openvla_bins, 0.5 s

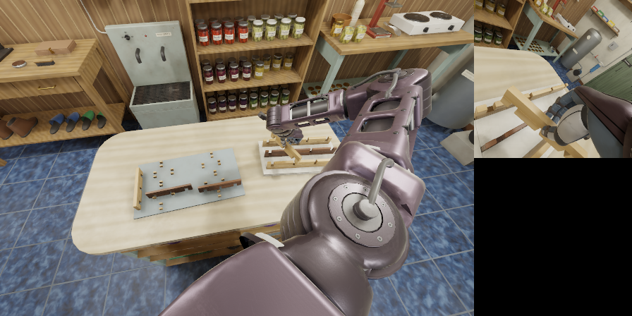R 192 -58 713, -1 58 81, 85 -42 31, 7, tips 13 29 104, 20 49 105, 5 48 105, -9 34 49, -17 32 45. Base. Head -44 55. Camera 679, 0 -58 -82

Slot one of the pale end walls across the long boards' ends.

221 115 137 128 167 183 0 128 128 128 128 128 128 128 128 128 128 128 128 128 128 128 128 128 128 128 128
